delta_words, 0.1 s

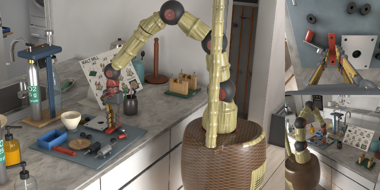R -145 942 2010, 0 100 0, -88 0 47, 21. Base. Camera 990, 0 36 93, 100 0 0

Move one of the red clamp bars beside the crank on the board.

R right 1 down 6 tipaway 0 close 9 B500500500
